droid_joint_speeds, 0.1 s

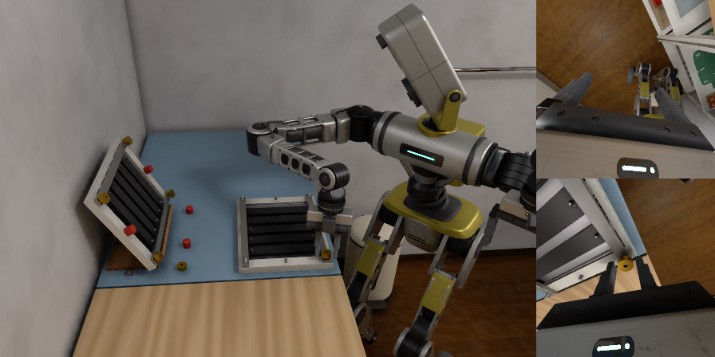R joints 85 40 -86 123 -102 86 -128, 382 -93 50, 18 11 -98, -51 86 0, 35. L joints 125 75 -91 124 117 -112 50, 300 300 222, 0 0 -100, -7 -100 0, 110. Torso joints 326. Base. Camera 1129 361 818, -64 -56 -53, -66 75 0

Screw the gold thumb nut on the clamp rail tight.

[0.07, -0.27, -0.03, -0.43, 0.42, 0.33, -0.17, 0.69, 0.00, 0.00, 0.00, 0.00, 0.00, 0.00, 0.00, 0.00, 0.000, 0.000, 0.000, 0.00]
